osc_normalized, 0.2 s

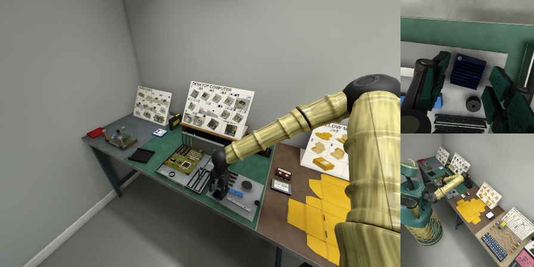R 566 -185 48, 0 0 -100, 80 61 0, 55. Base. Head -10 35. Camera 137 -16 726, 81 -14 -57, -17 -98 0

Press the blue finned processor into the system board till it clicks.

[-0.002, 0.004, -0.070, 0.000, 0.003, 0.005, 0.03, 0.000, 0.000, 0.000, 0.000, 0.000]
